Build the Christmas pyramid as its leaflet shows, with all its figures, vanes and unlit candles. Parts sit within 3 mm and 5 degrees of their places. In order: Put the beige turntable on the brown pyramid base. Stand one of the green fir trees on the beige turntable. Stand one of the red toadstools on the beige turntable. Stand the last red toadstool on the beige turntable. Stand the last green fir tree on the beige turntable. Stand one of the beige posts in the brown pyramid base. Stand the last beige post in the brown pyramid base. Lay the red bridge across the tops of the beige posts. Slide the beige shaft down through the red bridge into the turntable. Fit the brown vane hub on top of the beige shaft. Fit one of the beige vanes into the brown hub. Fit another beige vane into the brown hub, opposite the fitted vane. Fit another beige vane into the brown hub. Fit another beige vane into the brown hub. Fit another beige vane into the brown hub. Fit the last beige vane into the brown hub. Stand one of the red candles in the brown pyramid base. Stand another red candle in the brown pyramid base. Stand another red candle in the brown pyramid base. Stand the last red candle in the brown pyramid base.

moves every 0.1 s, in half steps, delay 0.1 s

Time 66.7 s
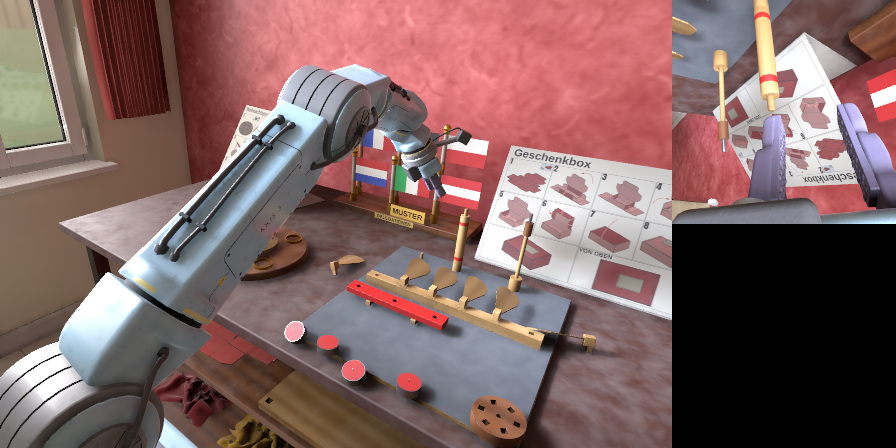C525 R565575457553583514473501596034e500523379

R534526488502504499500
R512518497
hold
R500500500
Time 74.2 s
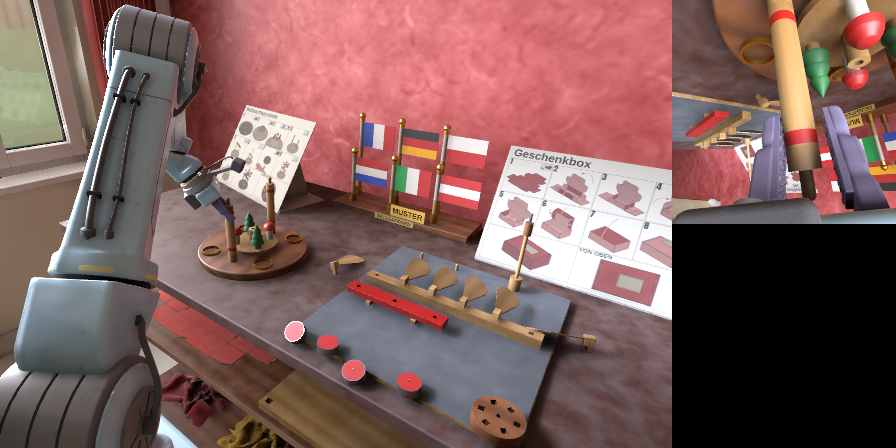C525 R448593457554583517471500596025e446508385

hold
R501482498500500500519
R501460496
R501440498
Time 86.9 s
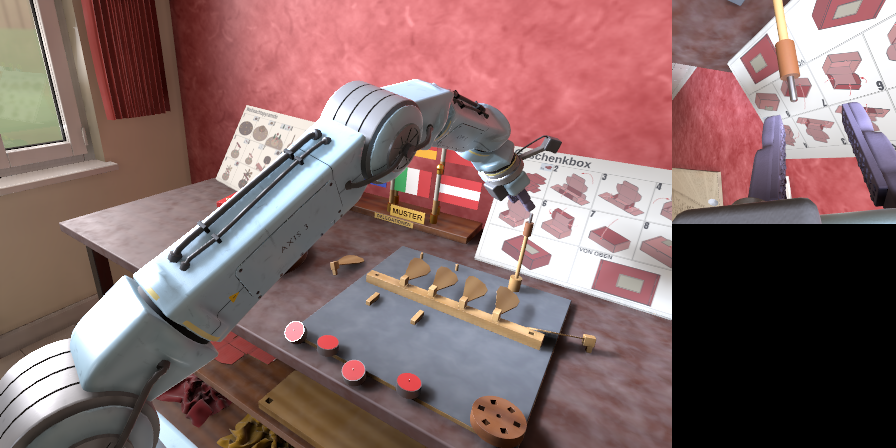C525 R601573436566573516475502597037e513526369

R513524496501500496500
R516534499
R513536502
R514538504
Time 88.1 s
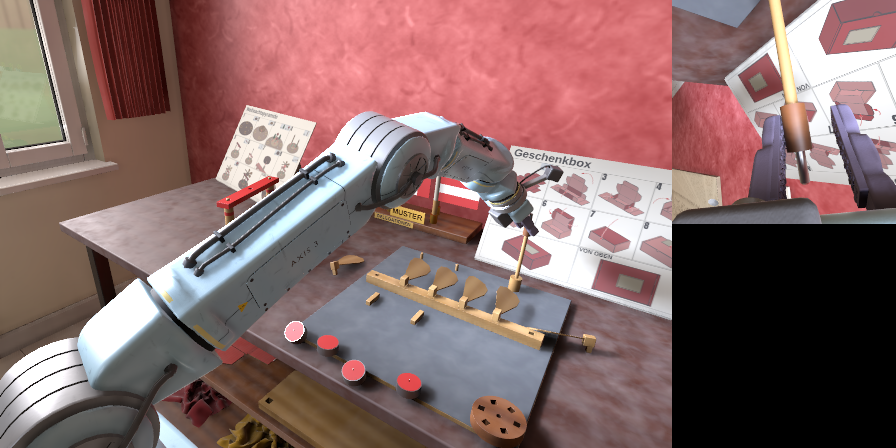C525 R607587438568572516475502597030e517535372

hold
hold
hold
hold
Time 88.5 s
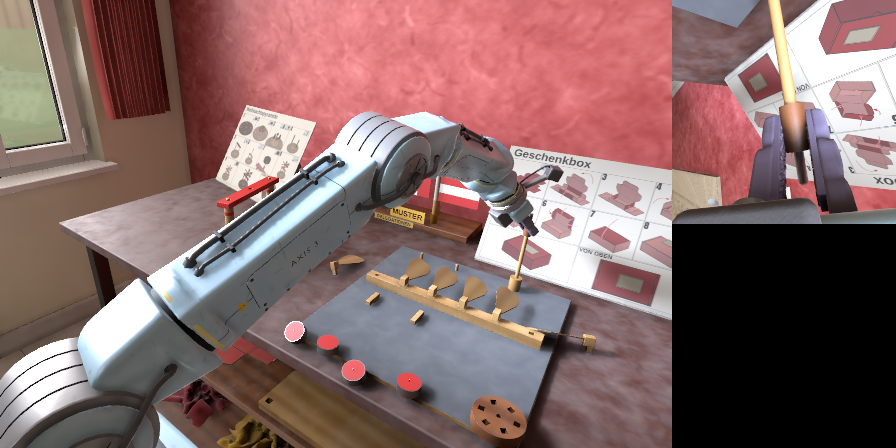C525 R607587438568572516475502597014e517535372

R500496500
R500482500
R498464501
R492450502
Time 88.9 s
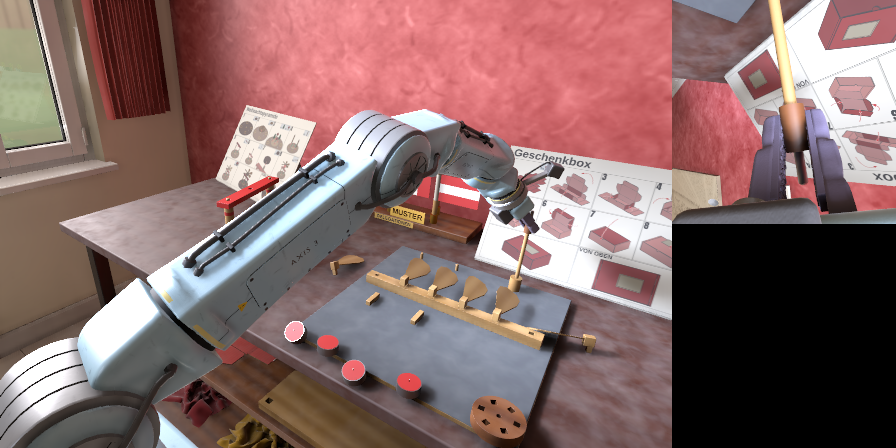C525 R607584437568572516475502597014e517534372

R479448506500498500500
R445456512500494500500
R413468517500492500500
R397472517500492500500e444428485
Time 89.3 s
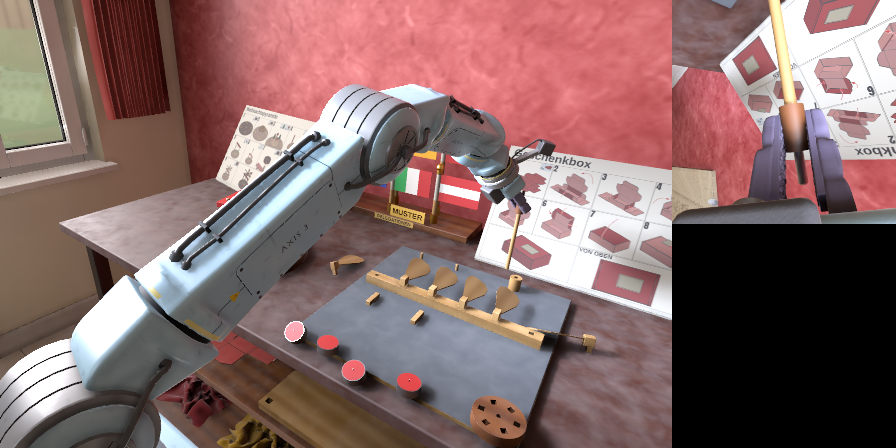C525 R598574439567572518472502596014e512527370

R393474518500492500500e444434485
R397474519500492500500e443442489
R395474520501492502500
R395476520501490502500
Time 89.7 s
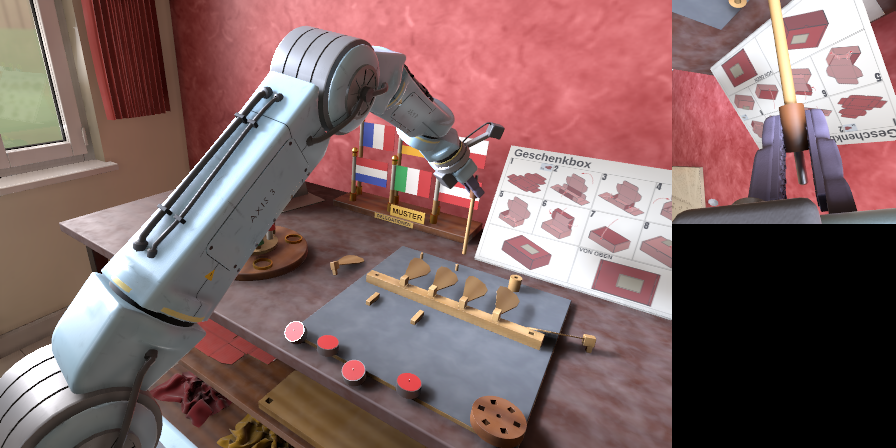C525 R574568444566571523466502594014e500512368

R395474520502490499500
R395474520502492499500
R403476517500492500500
R425482513500494500500
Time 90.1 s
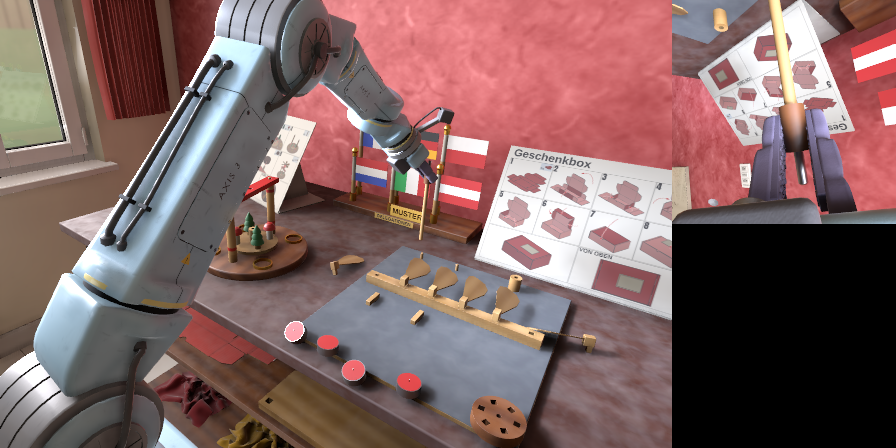C525 R551563449565571528459501591014e487502365

R450488508501496502500
R476494505
R492498502
hold
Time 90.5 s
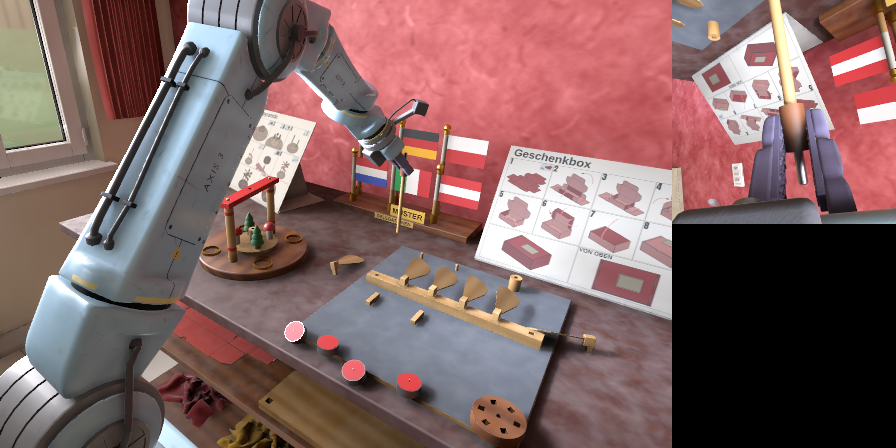C525 R542560450563571530457500590014e481498364

hold
B500502500
B500510500
B500524500
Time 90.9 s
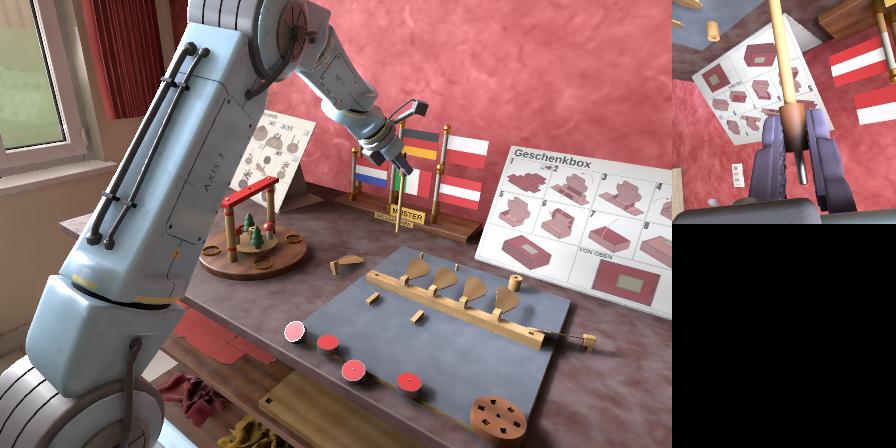C525 R542561451563571530457500590014e480498364

R496500501499500498500 B499538501
B499546501
B500544501
B500534500
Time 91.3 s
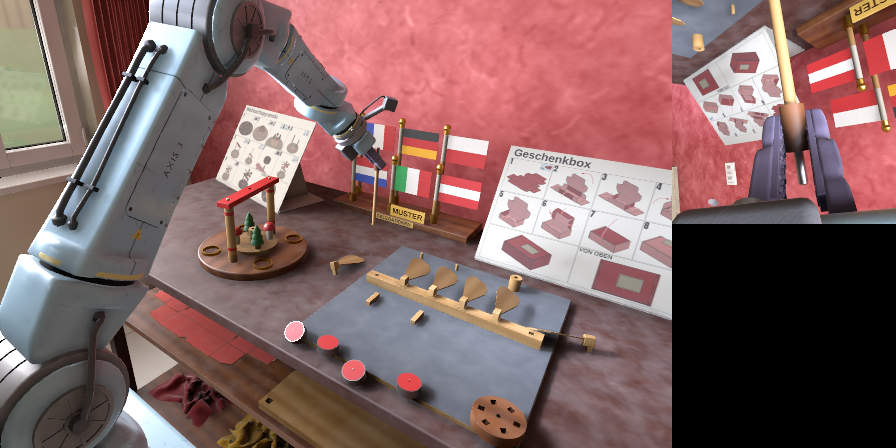C525 R527561461564571530456501590014e468498373

B500518500
hold
hold
hold
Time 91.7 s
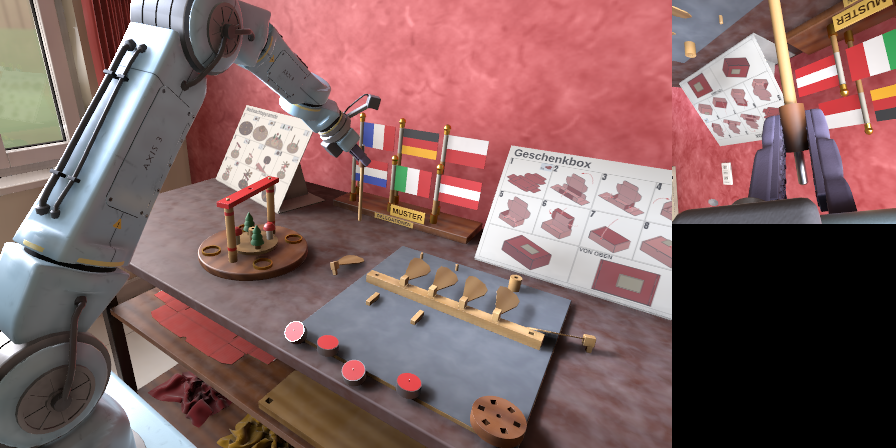C525 R522561465564571530457501590014e460498379

hold
hold
R494480502
R480460504500498500500
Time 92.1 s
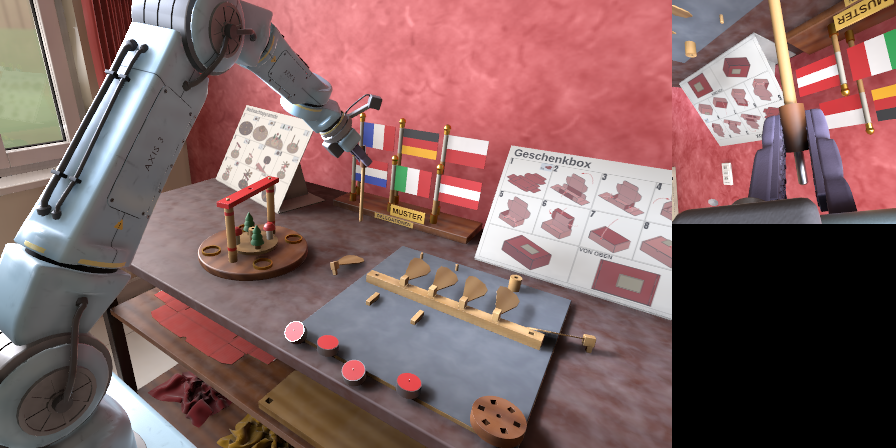C525 R522560465564571530457501590014e461498379

R446456509500494500500
R415464516500492500500
R396470522500492500500
R392474523502492499500
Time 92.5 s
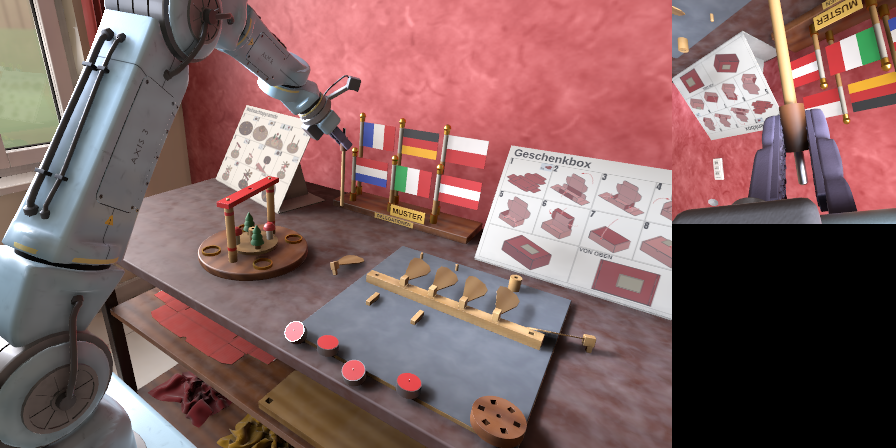C525 R508551468562571533452501588014e455495376

R392478523502492499500
R393478520500490500500
R393476520501490502500
R392476521501490502500
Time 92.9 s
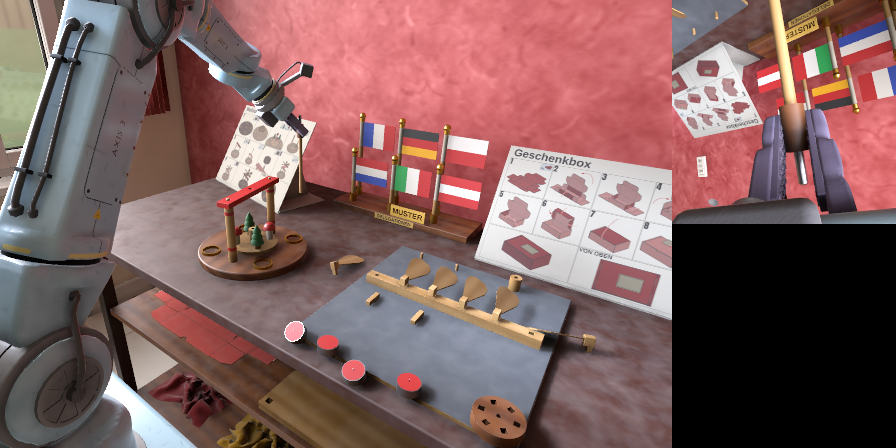C525 R484546473560570538446500584014e445492375

R394478522500490500500
R400482520500492500500
R427498515500494500500
R461518509
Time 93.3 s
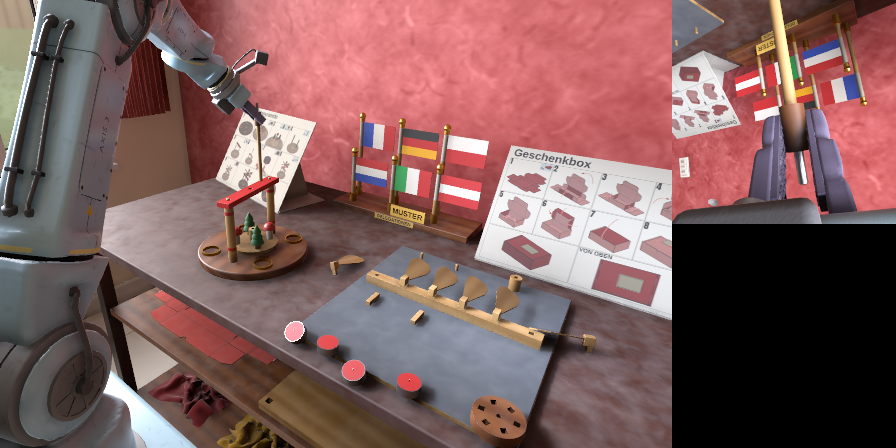C525 R462542477557570542441499581014e437491376

R487518504
hold
hold
hold
R500500500
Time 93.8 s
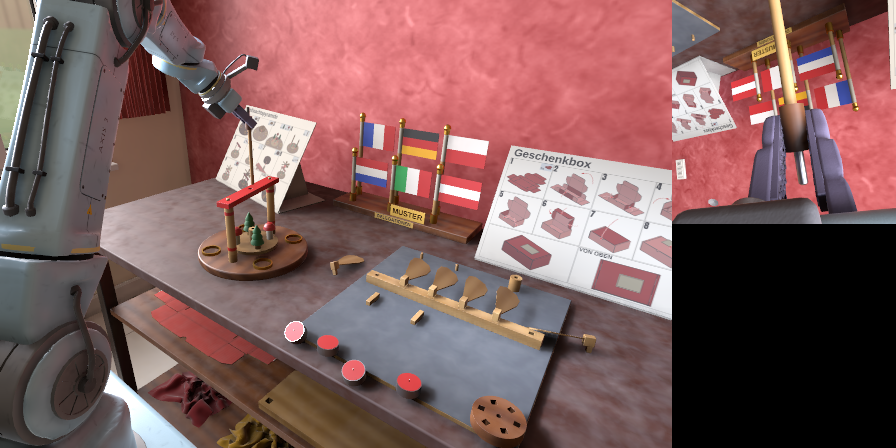C525 R459545478557571543440500580014e436491378

hold
hold
R501500498
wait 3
R494506500
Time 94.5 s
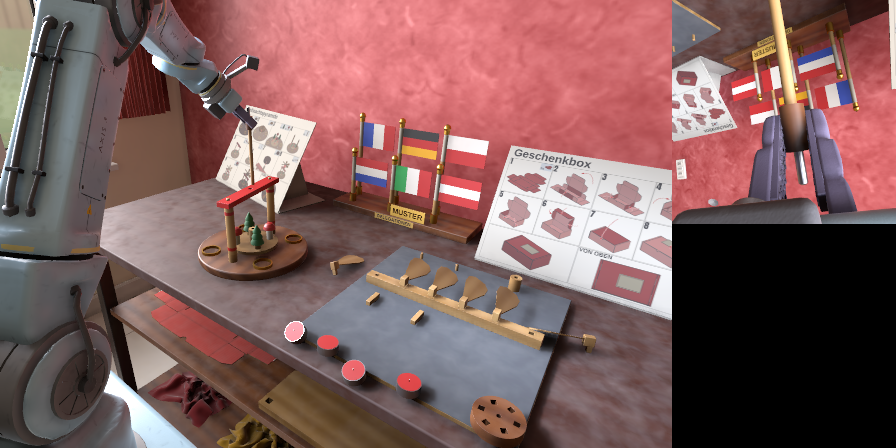C525 R459545478557571543440500580014e436491377

R489510499
R492512500
R498512499
R500514500
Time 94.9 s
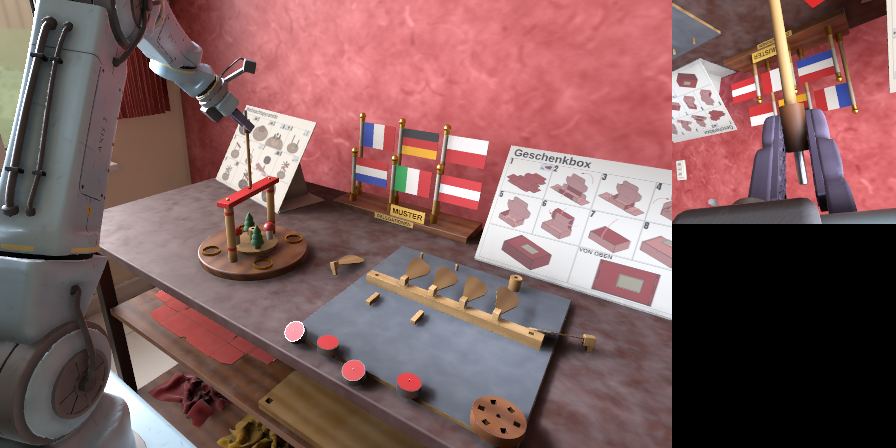C525 R457547478557571543440500580014e435491378

R500516500
R500530500
R500544500
R500552500
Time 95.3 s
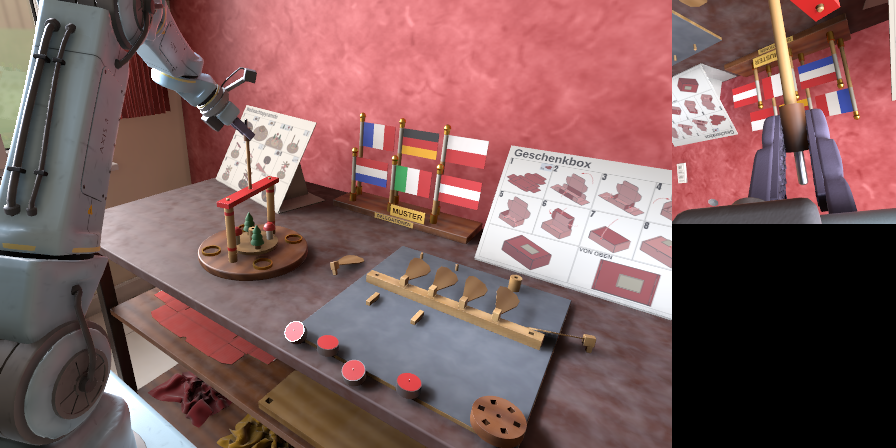C525 R457552478557571543440500580014e435492379

R502556499
R500556500
R500556500
R499548498
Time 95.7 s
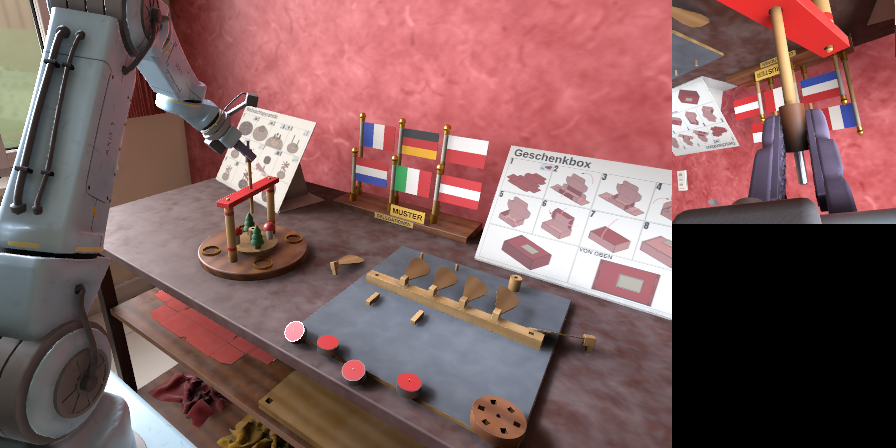C525 R457564478557571543440500580014e436494382

R502540499e509512516
R500522500
hold
hold
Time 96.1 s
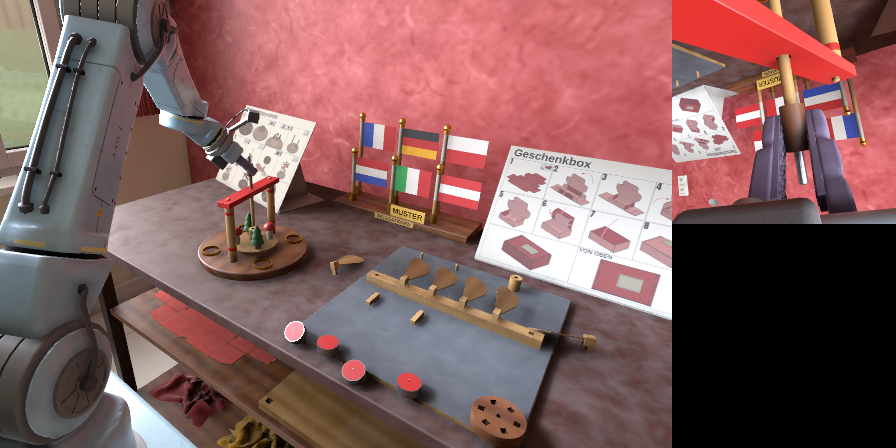C525 R458571478557571543440499580014e437497386

hold
R500504500
R498508501498500499500
R498510501
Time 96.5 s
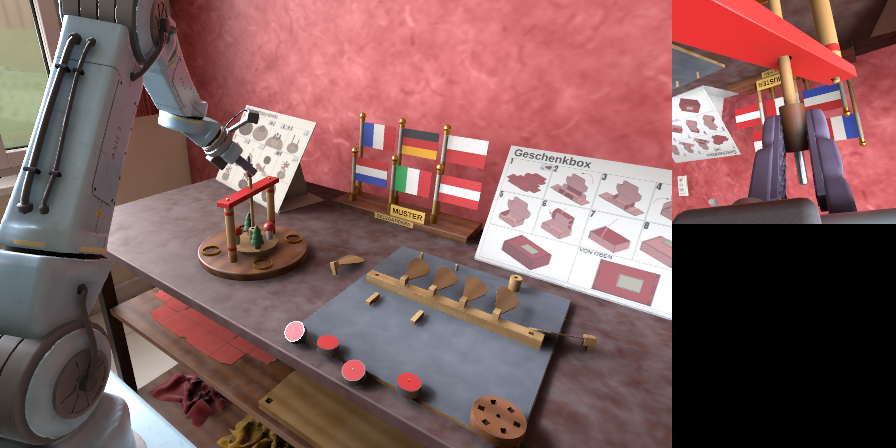C525 R457572478557571542440500580014e437497386

R500510500500500500500
R500512500
R500518500
R500520500
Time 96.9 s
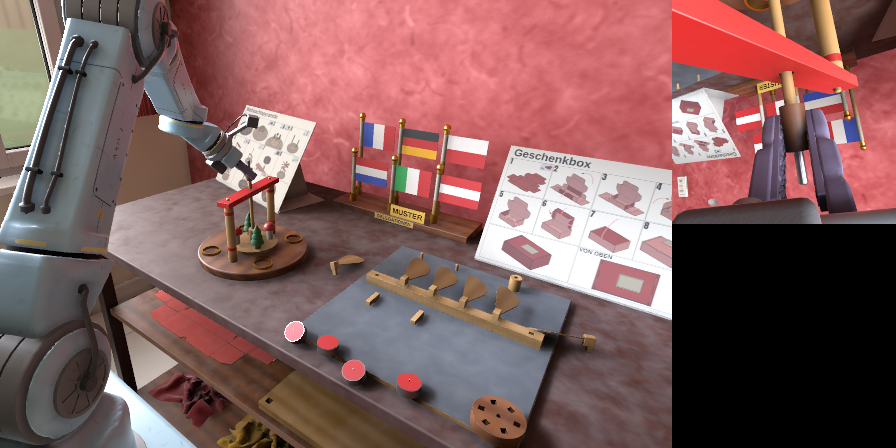C525 R457575478557571542440500580014e436497387

R502518499
hold
hold
hold
R500502500500500500510
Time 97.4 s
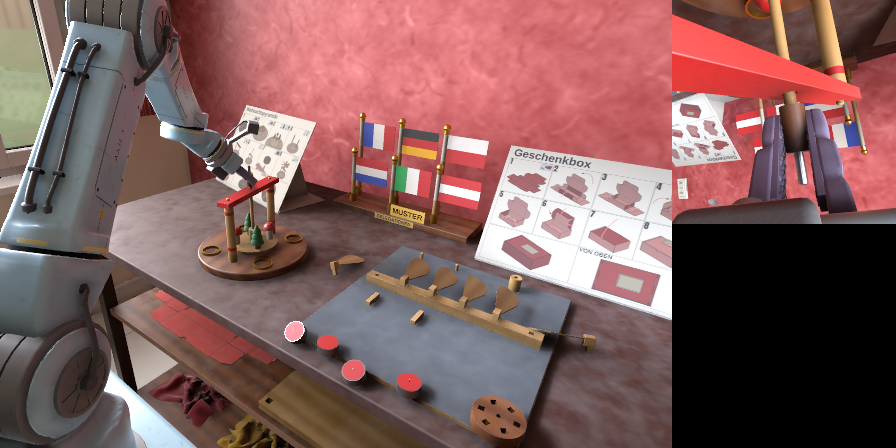C525 R457577478557571542440500580014e436498388

R500502500500500500507
hold
hold
hold
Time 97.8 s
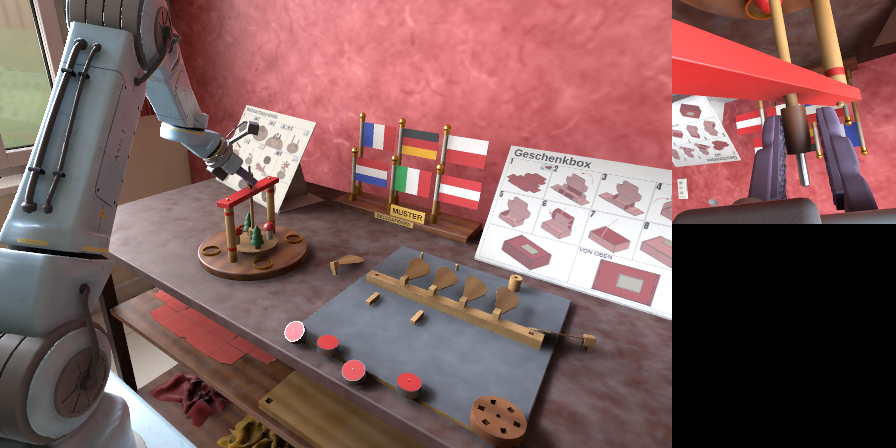C525 R457578478557571542440500580021e436499388

hold
R502480499500500500540
R503460497500500500540
R501438498500500500540
R503430495501500502540
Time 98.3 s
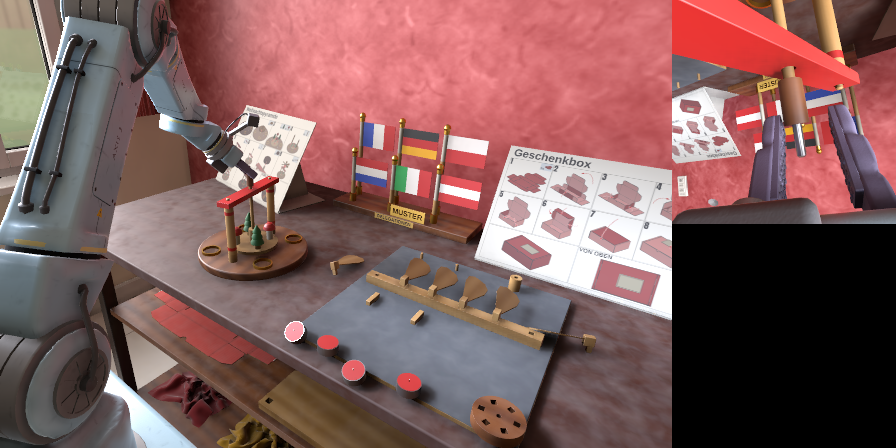C525 R458572477557571542440500580035e436497386

R519448474502506508531
R541472449504512513500
R559500429503514518500
R565522421504516520500
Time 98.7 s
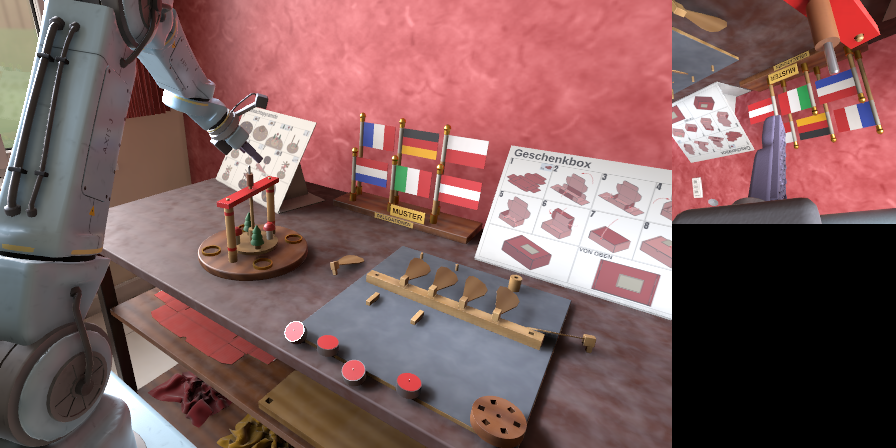C525 R464562469554574541445494583072e438491377

R566530419504520520500
R564532417504520520500
R564530417504520520500
R566530417502520520500
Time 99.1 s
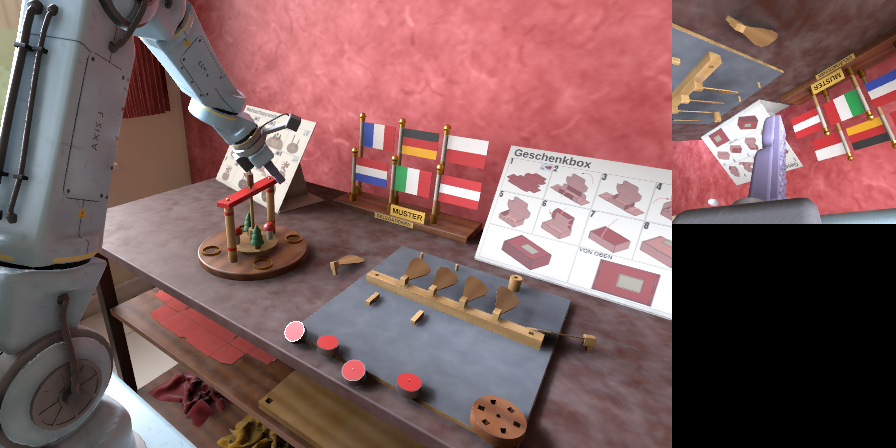C525 R478569451548580536459484590072e443487365

R566532417501520518500
R566532417501520518500
R564530419501522518500
R566530417501522518500
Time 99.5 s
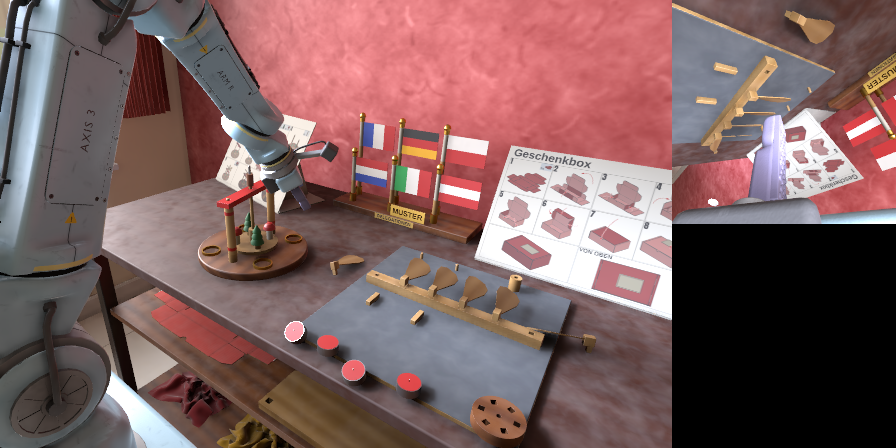C525 R492576432541586530476478595072e447484357

R564530417501520516500
R566530417501522516500
R564532419499522517500
R564532419499522517500
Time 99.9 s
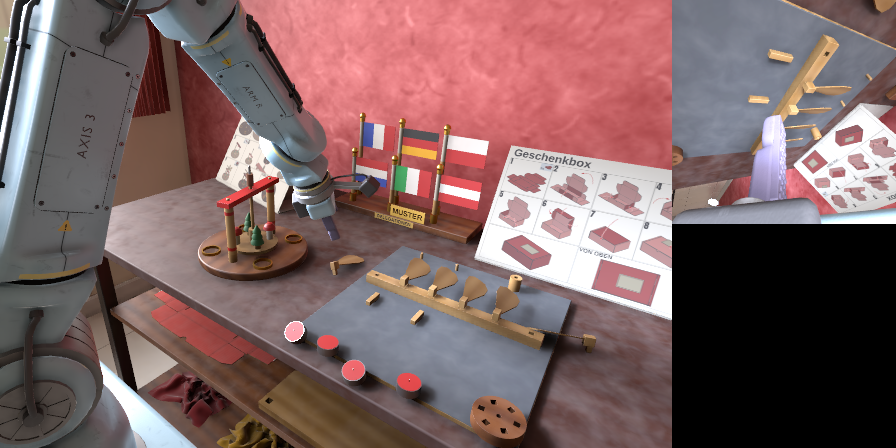C525 R507583414533591525496475597072e454484350

R566530417499522517500
R566530417498522515500
R566532417498524515500
R564530417498524515500
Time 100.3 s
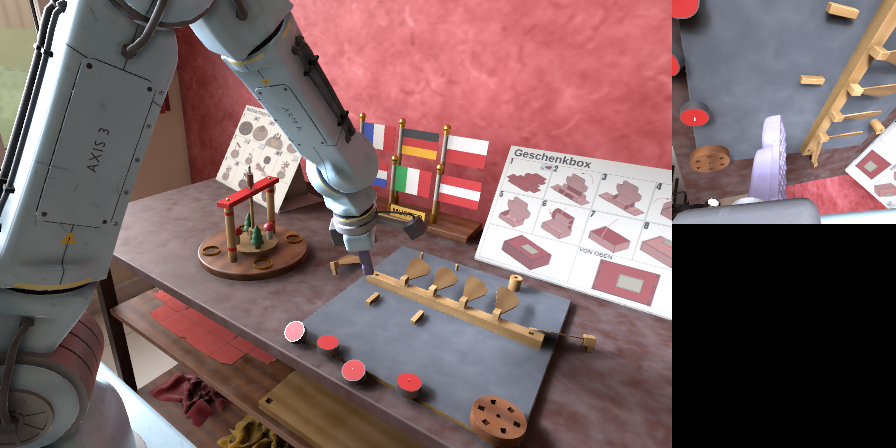C525 R521590395526595519515477596072e464486344

R566530417496524516500
R564530417496522514500
R564530417496522514500
R565530415496524514500
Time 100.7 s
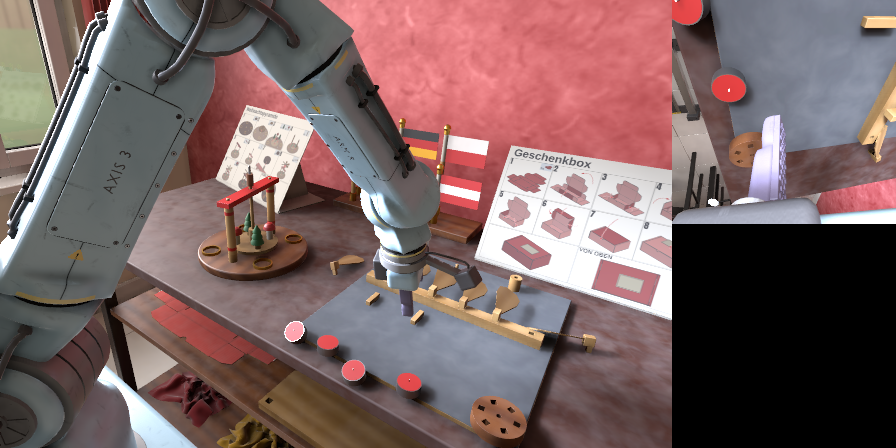C525 R535596377517598513534482592072e476491337

R566532417493524512500
R564530419493524512500
R564530419493524512500
R564530417493524510500
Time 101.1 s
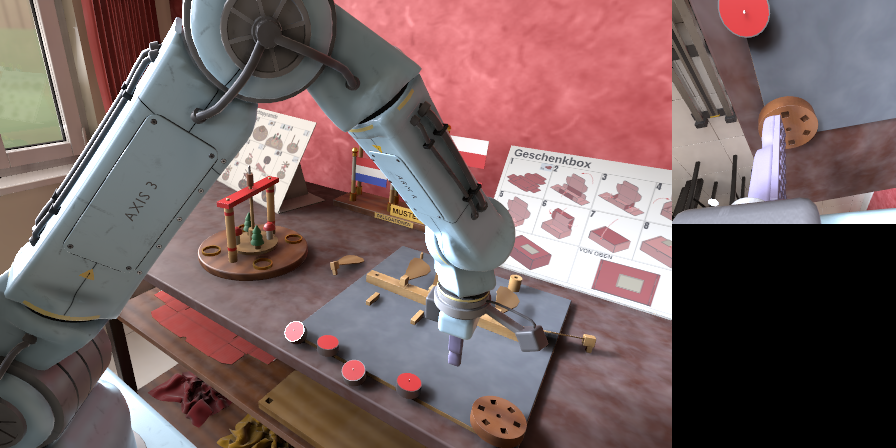C525 R549603358508599506553490584072e488498331

R562530420493524510500
R558530425495522510500
R541534447495514506500
R521534473497506503500
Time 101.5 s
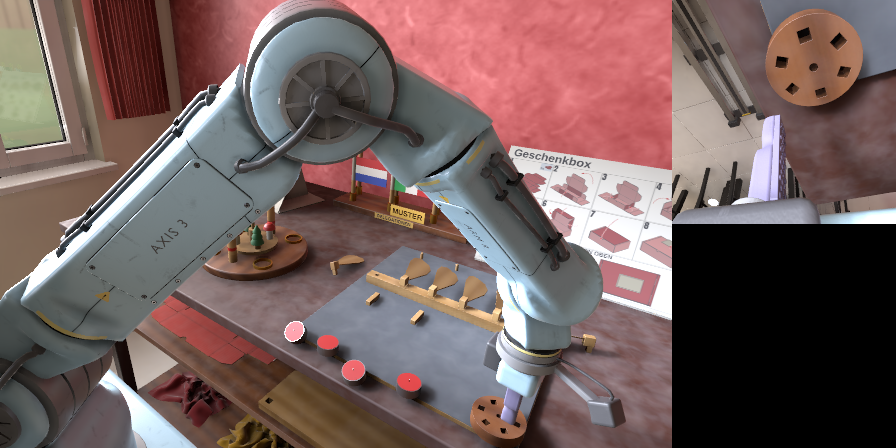C525 R562610341501600501567499574072e499508326

R508520491
hold
hold
hold
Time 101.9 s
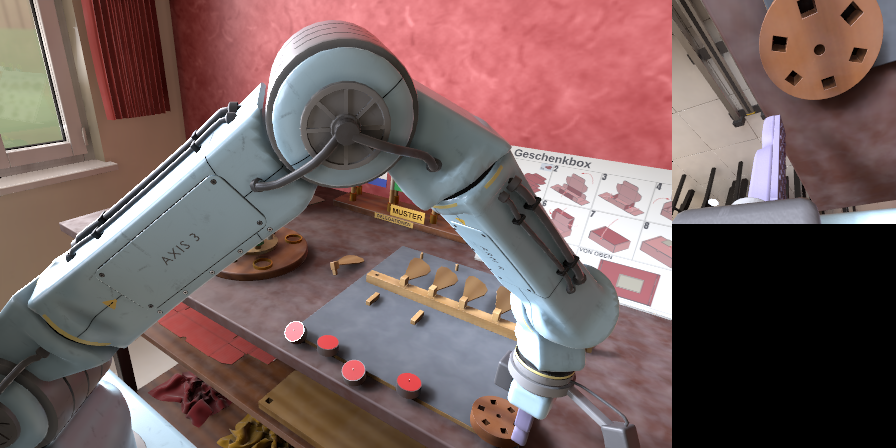C525 R564614338500600500568500573072e503512325

hold
R498502501
R488510503
R481520507
R483530507499502498500
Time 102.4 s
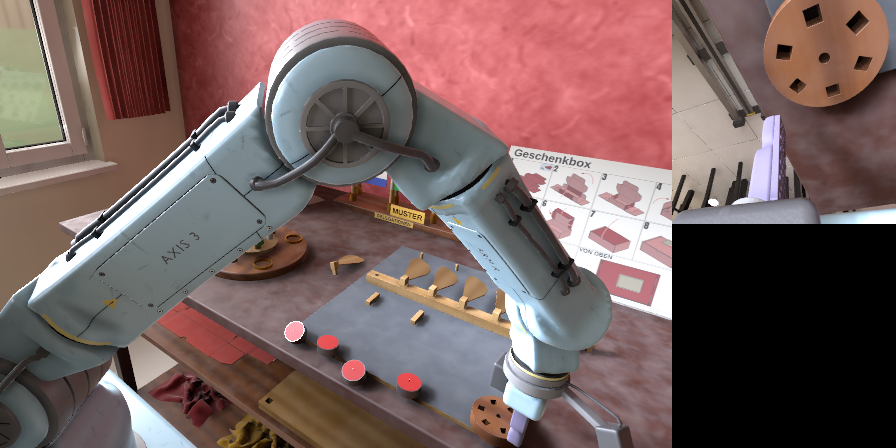C525 R562615339500600500568500573072e503511325

R489536505
R490526507
R487512512
R485502513
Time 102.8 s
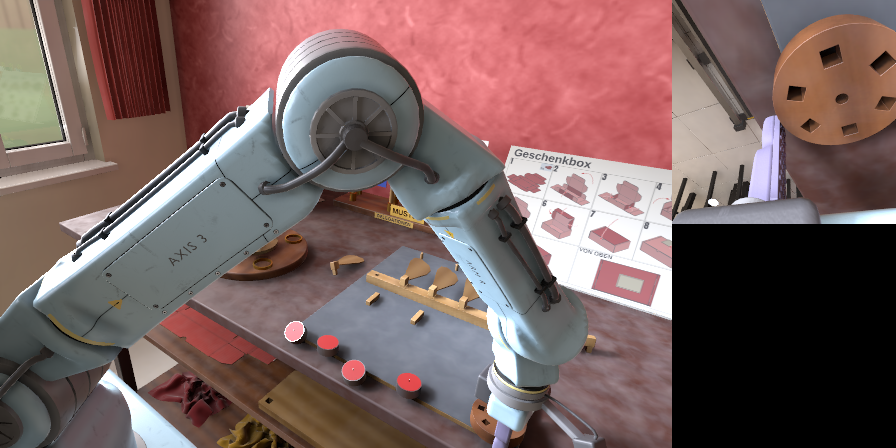C525 R559621341501600500569500573072e504513326

R488500510
R493500506
hold
R500500500
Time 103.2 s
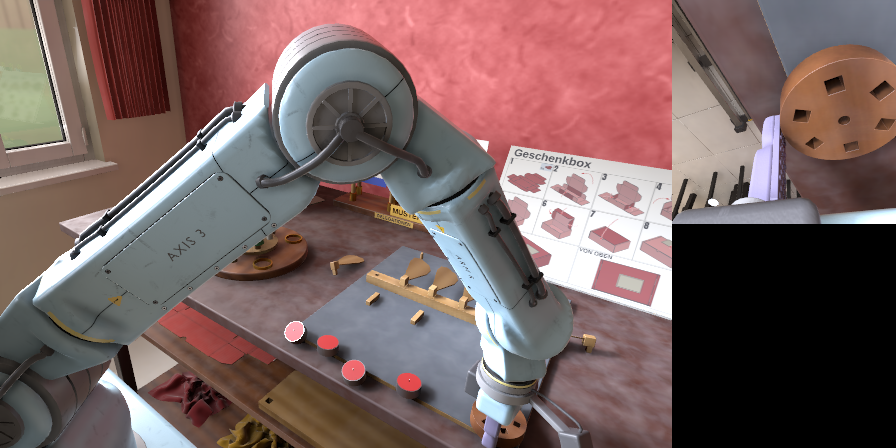C525 R557621343501600500569500573072e503512328

hold
R500500500500500500496
hold
hold
R500500500500498500496
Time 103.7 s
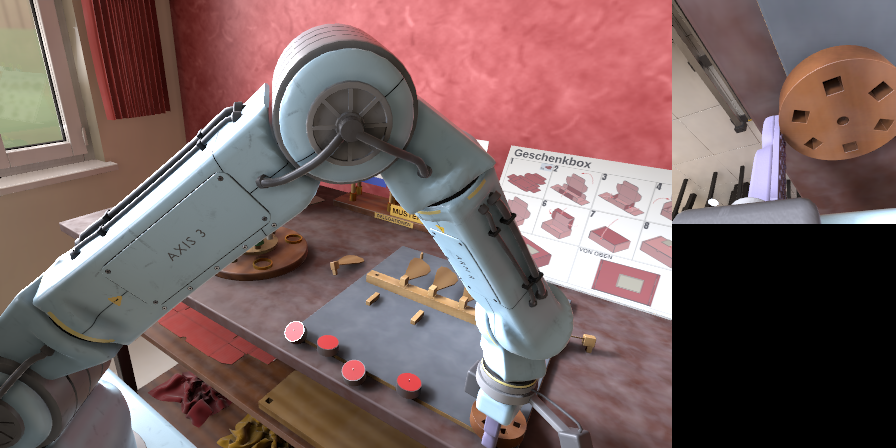C525 R557621343501600500569500573070e503512328

hold
hold
R500496500
R500480500
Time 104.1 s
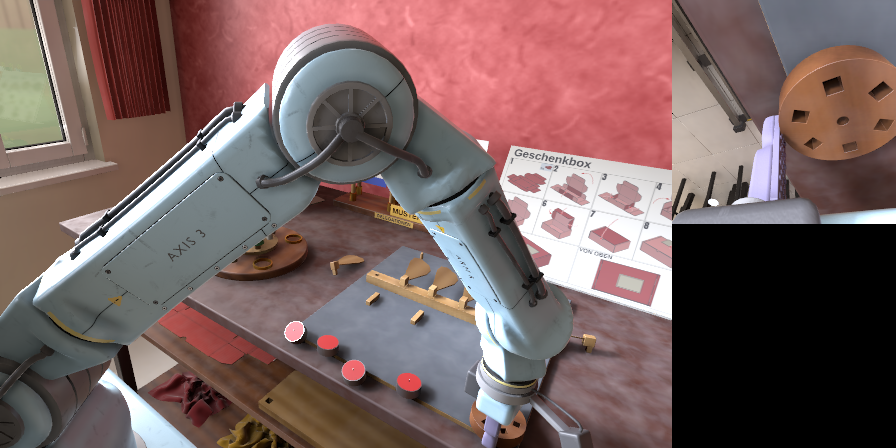C525 R557621343501600500568500573070e503512328

R497460505
R477448528500496500500
R454448551500492500500
R440454567500490500500
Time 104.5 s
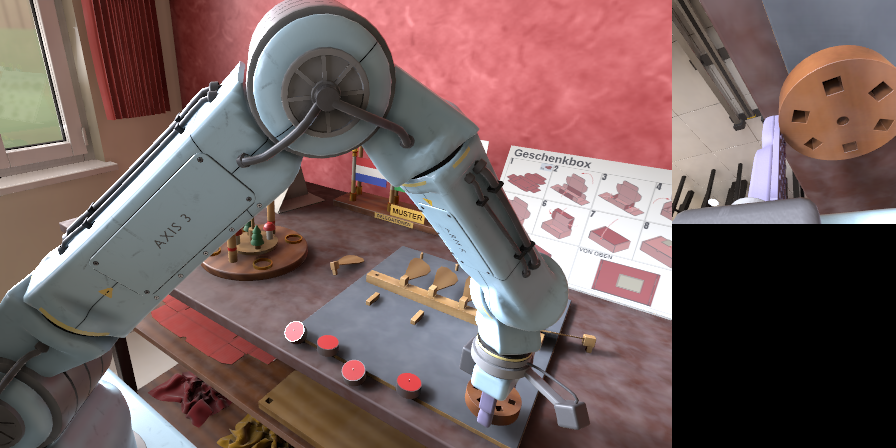C525 R554612347501600500566499575070e499507328

R436462573501490502500
R433466578501488502500
R433468578500488500500
R432466576500488500500
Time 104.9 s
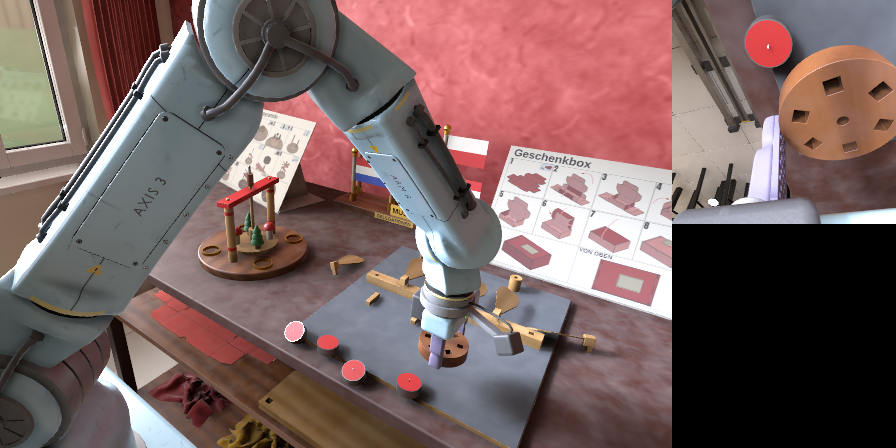C525 R540604363501600500560500580070e488499335

R431466578500488500500
R432466576500488500500
R433466578501488502500
R434466575501488502500
